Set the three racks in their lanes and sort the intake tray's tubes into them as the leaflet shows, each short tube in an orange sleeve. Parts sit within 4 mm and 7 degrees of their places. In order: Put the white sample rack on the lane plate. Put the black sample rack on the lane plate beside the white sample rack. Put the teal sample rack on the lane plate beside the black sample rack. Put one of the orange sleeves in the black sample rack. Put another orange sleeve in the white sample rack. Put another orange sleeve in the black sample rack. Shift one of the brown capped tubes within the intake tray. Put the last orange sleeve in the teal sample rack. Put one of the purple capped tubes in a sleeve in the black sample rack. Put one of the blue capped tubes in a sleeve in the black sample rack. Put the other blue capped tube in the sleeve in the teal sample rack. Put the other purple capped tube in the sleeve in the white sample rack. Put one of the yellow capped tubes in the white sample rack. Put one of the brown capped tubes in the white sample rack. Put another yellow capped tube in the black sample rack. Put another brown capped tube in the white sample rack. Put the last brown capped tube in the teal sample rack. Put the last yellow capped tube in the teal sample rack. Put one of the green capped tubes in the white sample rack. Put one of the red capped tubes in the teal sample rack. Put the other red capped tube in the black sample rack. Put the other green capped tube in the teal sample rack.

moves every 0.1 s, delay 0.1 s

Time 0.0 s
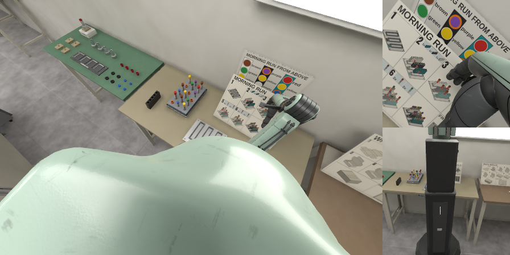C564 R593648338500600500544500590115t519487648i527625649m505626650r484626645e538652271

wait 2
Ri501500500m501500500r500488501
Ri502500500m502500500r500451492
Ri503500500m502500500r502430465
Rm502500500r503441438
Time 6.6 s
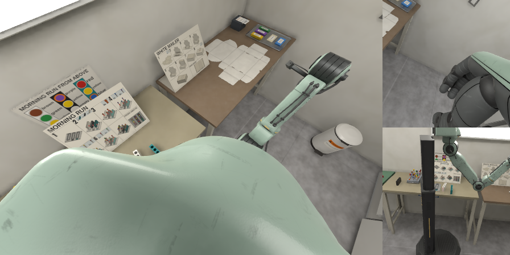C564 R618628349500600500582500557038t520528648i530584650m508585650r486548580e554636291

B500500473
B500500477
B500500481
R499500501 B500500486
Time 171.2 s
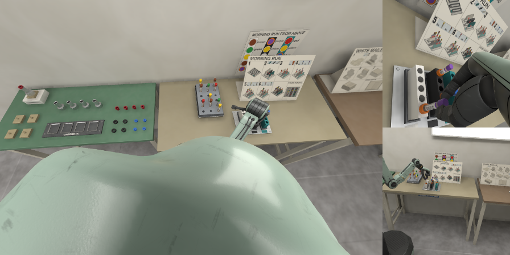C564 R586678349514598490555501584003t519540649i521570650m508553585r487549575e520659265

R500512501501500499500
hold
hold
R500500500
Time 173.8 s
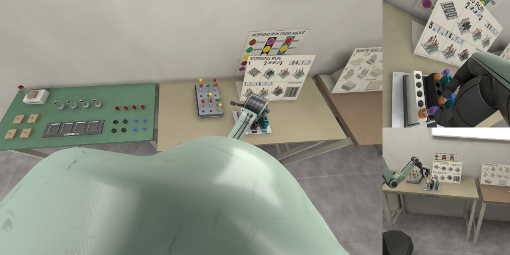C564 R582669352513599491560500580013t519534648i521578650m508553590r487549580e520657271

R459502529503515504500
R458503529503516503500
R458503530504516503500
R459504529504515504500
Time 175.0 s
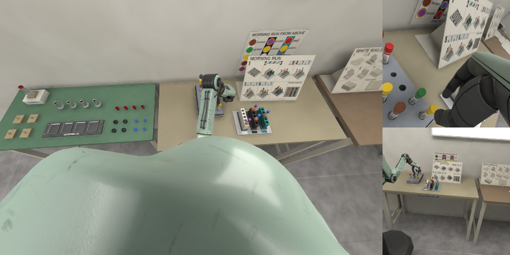C564 R546675378500600499589500545013t519534648i521578650m508553590r487549580e509654284

R500502500
R500511499
R500521499t500501500
R500523499501500499500t500504500i500497500
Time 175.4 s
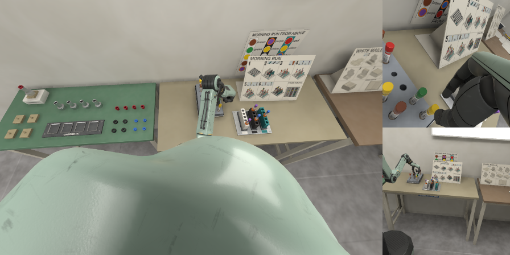C564 R546677378500600499589501545013t519534648i521578650m508553590r487549580e510654283

R499519500
R499511500t500504500i500497500
R500503500t500503500i500496500
Rt500503500
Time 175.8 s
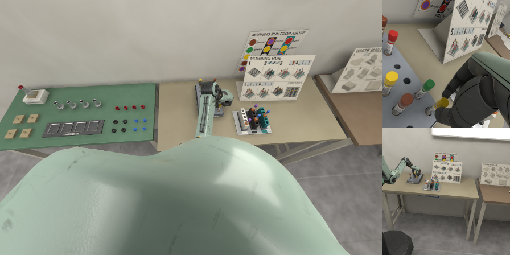C564 R546685378501600500589499545008t520537648i521576650m508553590r487549580e509656279

Rt500503500i501496500
Rt500500499i500499500
Rt500502499i500498499m500500498r500500498
R500498500t500503499i500497499m500500496r500500497
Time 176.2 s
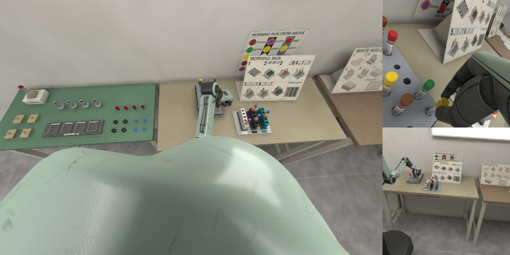C564 R546685378501600500589499545005t520539649i521573650m508553590r487549580e509656279

R500490500r500500496
R500480500m500500496
R500473501r500500498
R501469500t501503500
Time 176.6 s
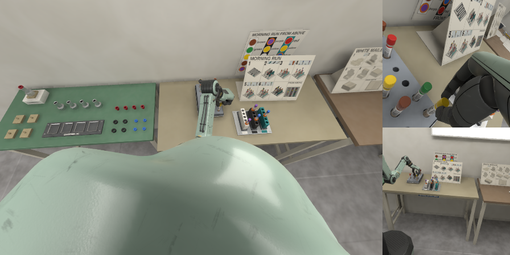C564 R546681378501600501589499545005t519539648i521573650m508553585r487549576e509655280

R502462499
R505458498
R516467494
R528480489
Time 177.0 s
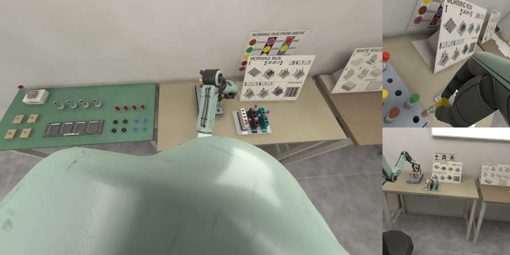C564 R548663377501600501589499545005t520539649i521573650m508553584r487549575e512652288

R539494484
R546503481
R548507480
R547507480
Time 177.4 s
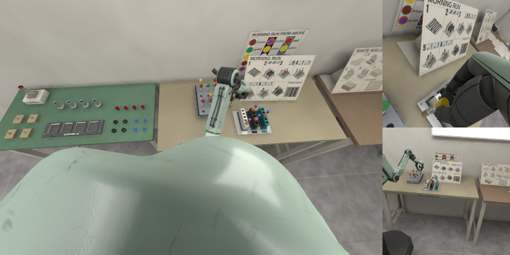C564 R565661370500600500589500545005t520539649i521573650m508553584r487549575e519653284

R544507481
R539508483
R526511489500501500500
R513513495
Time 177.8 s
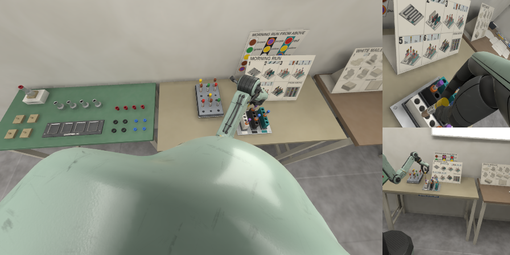C564 R584664362500600500589500545005t520539649i521573650m508553584r487549575e524653280

R504509499
hold
hold
hold
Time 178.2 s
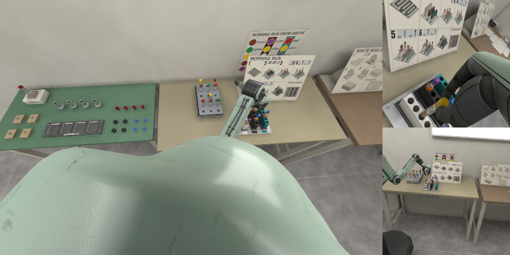C564 R586667361500600500589500545005t520539649i521573650m508553584r487549575e524654279

R500505498
R499510498
R499513499
R500514500
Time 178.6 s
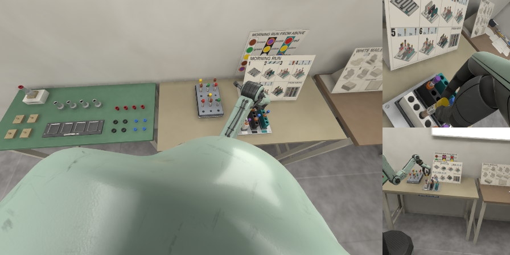C564 R586670361500600500590500545005t520539649i521573650m508553584r487549575e523654278

R500518500
R500522500
R500520500
R500515500
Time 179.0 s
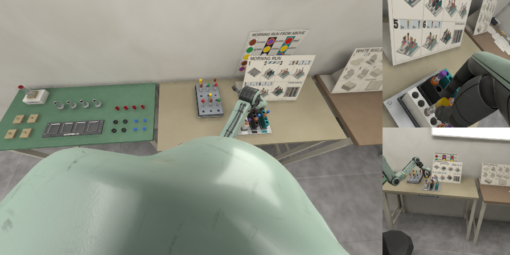C564 R586678361500600500589500545005t520539649i521573650m508553584r487549575e522656275

R500508500
hold
hold
Ri500498500
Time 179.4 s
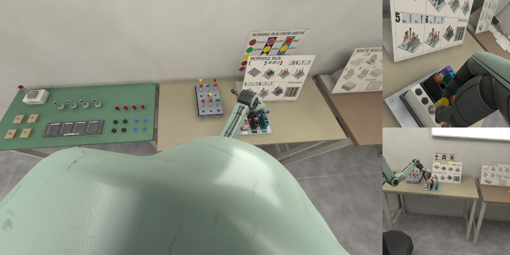C564 R586682361500600500589500545005t520539649i521573650m508553584r487549575e521656274

Rt500501500i500499500
Rt500499500i500500499
Ri500501500
Rt500499500
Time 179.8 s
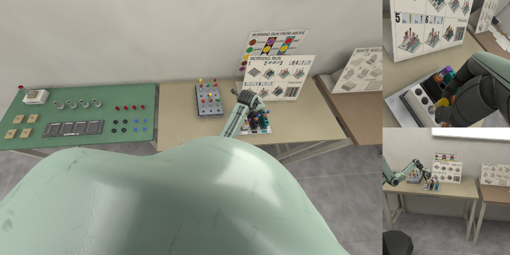C564 R586682361500600500589500545006t519539649i521573650m508553584r487549575e521656274

Rt500499500i500502500
Rt500497500i499503500
Rt500496500i499504500m500500501r500500501
Rm500500502r500500503
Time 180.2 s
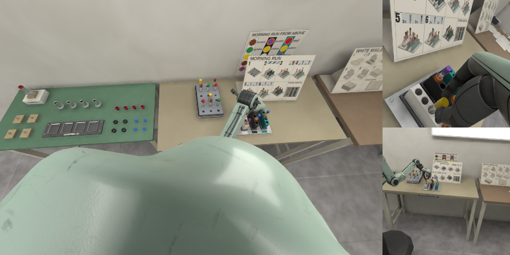C564 R586682361500600500589500545008t519537649i521575650m508553584r487549575e521656274

Rm500500503r500500504
R500498500i500501500m500500503
R500489500r500500502
R499477500m500500502
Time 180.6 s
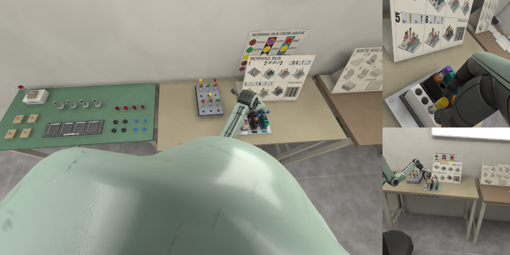C564 R586681361500600500589500545013t519534649i520578650m508553587r487549579e521656274

R494467503500499500500m500500502
R486464508
R473475514499499500500
R462489520499498500500
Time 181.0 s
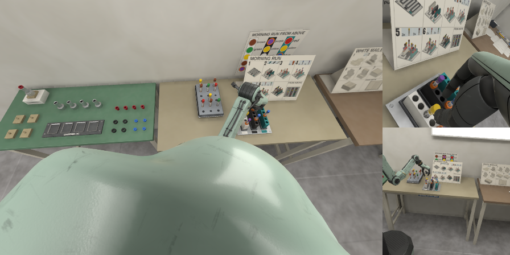C564 R581667363500600501589499545013t519534649i521579650m508553589r487549579e521654280

R456499522
R454504523500498501500
R454506523500497501500
R455506523500497500500
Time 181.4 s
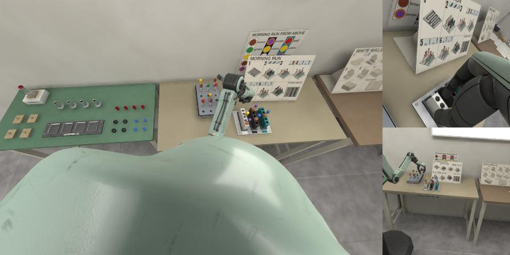C564 R562667373500600500588500548013t519534649i521579650m508553589r487549579e515653284

R455505524500498500500
R454506523500498501500
R457506521500498501500
R462507519500498500500
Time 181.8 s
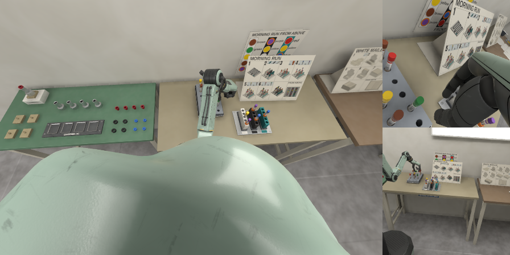C564 R542670383500600500586500551013t519534649i521579650m508553589r487549579e508652289

R475510513
R488513506501499501500
R496509501
R500503499
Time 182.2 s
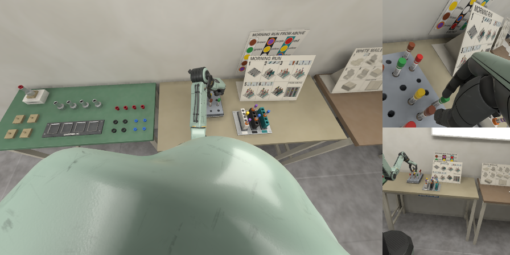C564 R532674388501600500585500552013t519534649i521579650m508553589r487549579e506651290

hold
hold
R500511501499500500500
R501522500t500502500i500498500
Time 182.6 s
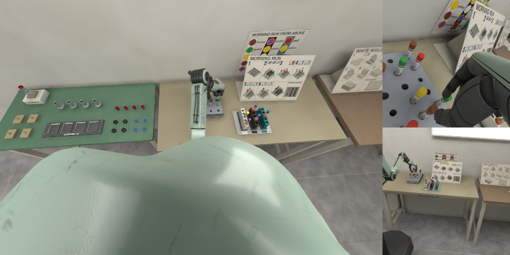C564 R532675388500600500585500553013t519534649i521579650m508553589r487549579e506652289

R501525500t500505500i500495500
R500520500t500505500
R500511499t500505500i501495500
R500504499t500505500i501495500
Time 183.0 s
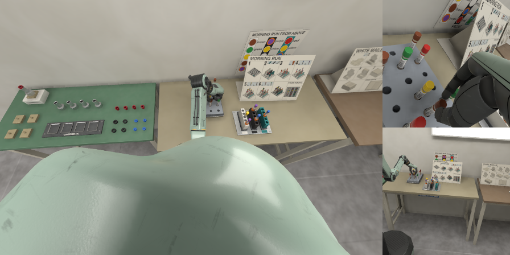C564 R532685388500600499585501552006t519538649i521574650m508553589r487549579e505653286

Rt500501500i500498500
R500500500t500503499i500497499m500500498r500500499
Rm500500496r500500497
Rt501506499i501495499r500500496
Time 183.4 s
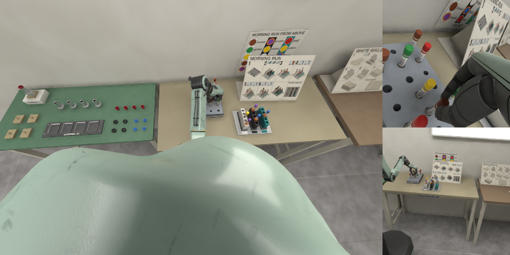C564 R532685388500600499585500553005t519539649i521573650m508553588r487549579e505653286

R500498500m500499497
R500489500
R500479500
R500472501
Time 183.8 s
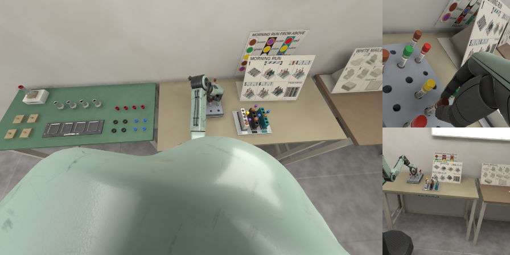C564 R532683388500600499585500552004t519540649i521573651m508552585r487549575e506653287

R501467500
R502458500
R505453499
R516460496
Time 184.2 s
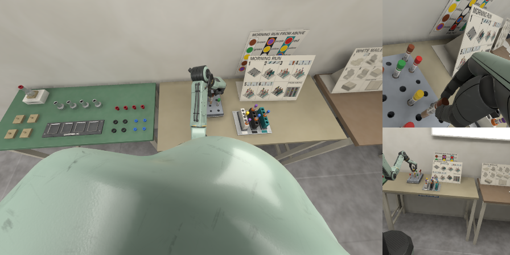C564 R533665388500600500585500552004t519540649i521573651m508552585r487549575e506649294

R529473492
R541488489
R549499487
R552505486
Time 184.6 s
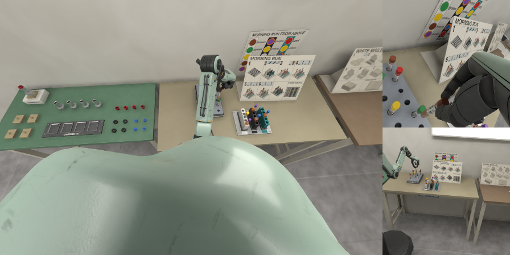C564 R544656385500600500585500552004t519540649i521573651m508552585r487549575e511648296

R553506485
R552505485
R551506486
R546510487
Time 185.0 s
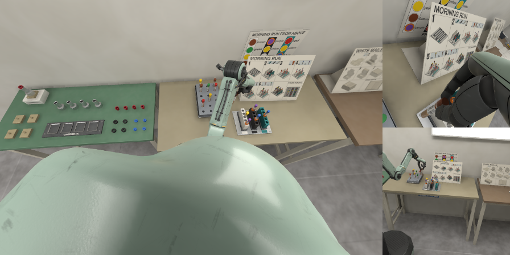C564 R570658377500600499585501553004t519540649i521573651m508552585r487549575e523648291

R539515489501500499500
R524519493
R510519497
R502512499
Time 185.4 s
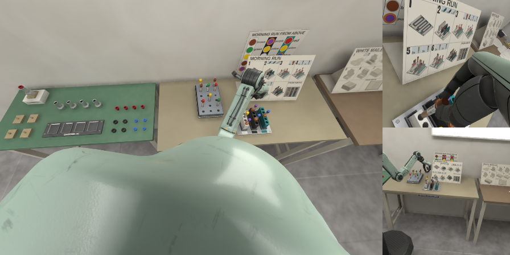C564 R585665373500600500585500553004t519540649i521573651m508552585r487549575e526650287

hold
hold
hold
R500505501
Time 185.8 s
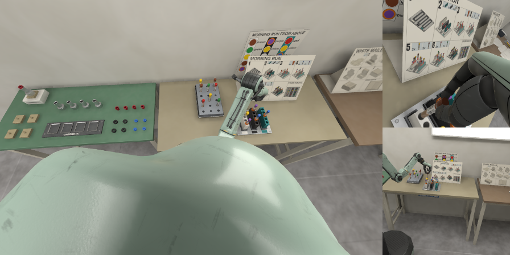C564 R585667373500600500585500553004t519540649i521573651m508552585r487549575e526650286

R500510501
R500513500
R500515500
R499519499
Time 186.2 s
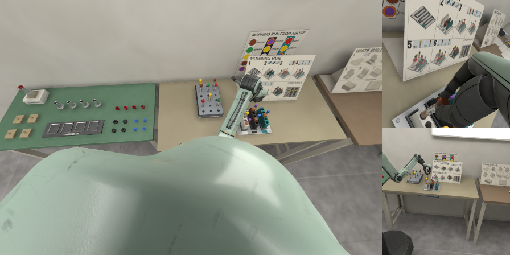C564 R585672373500600500585500553004t519540649i521573651m508552585r487549575e525651284

R499522499
R500520500
R500515500
R500508500
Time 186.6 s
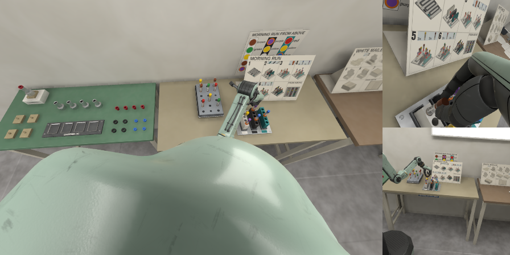C564 R585681373500600500585500553004t519540649i521573651m508552585r487549575e524653282

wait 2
Rt501504499i500496499m500500499r500501499
Rt500501500i500499500r500500499
Rt500499500i500501500m500500501r500499500
Rm500500501r500499501
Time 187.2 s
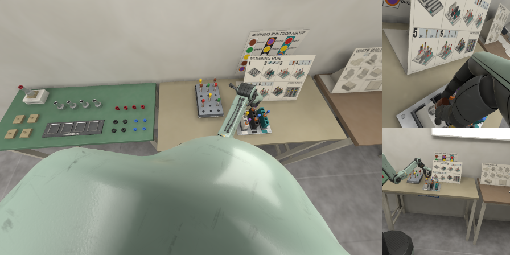C564 R585682373500600500585500553005t519539649i521574651m508552585r487548575e524653282

Rt500499500i500501500
Rt500499500i500501500
Rt500497500i499503500
Rt500494500i499506500m500500501r500500501
Rt500495499i499504499m500500503r500500503
Rt501498499r500500503
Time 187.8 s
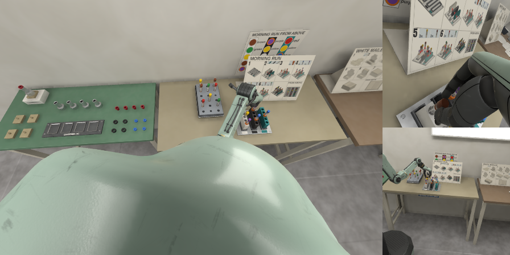C564 R585682373500600500585500553012t519534649i520578651m508552586r487548576e524653282

Rm500500503r500500503
hold
R500498500
R500489500
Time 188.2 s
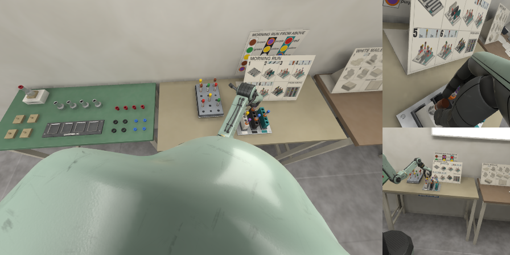C564 R585682373500600500585500553013t520534648i520579650m508552589r487548579e524653282

R499478500
R493468503
R486464507
R474474513500502500500
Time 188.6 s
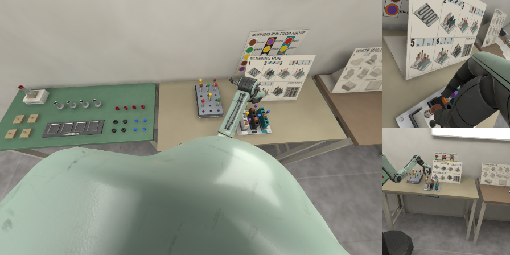C564 R582669375501600500585499553013t520534648i520579650m508552589r487548580e524651286

R462488518
R456498521499502501500
R454504522499502501500
R454506522500502500500
